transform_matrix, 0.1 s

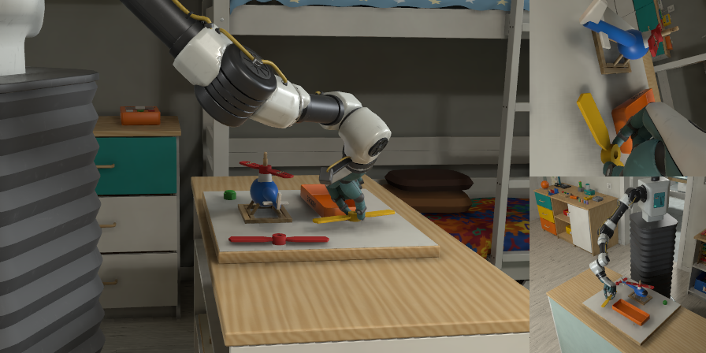R 437 -524 59, 41 -26 -88, 53 85 0, 10, tips 15 30 124, 15 65 125, 7 45 62, -10 43 56, -22 42 51. Base. Camera -952 -856 419, 92 35 -20, 36 -93 2
matrix: -0.741 0.532 0.409 0.437 0.466 0.846 -0.257 -0.524 -0.483 0.000 -0.876 0.059; gripper: 0.010; thumb: 0.015 0.030 0.124; index: 0.015 0.065 0.125; middle: 0.007 0.045 0.062; ring: -0.010 0.043 0.056; little: -0.022 0.042 0.051
base: 0.000 0.000 0.000

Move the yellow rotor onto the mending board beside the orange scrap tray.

matrix: -0.746 0.533 0.400 0.437 0.469 0.846 -0.252 -0.523 -0.473 0.000 -0.881 0.057; gripper: 0.000; thumb: 0.016 0.042 0.120; index: 0.017 0.052 0.121; ring: -0.011 0.042 0.056
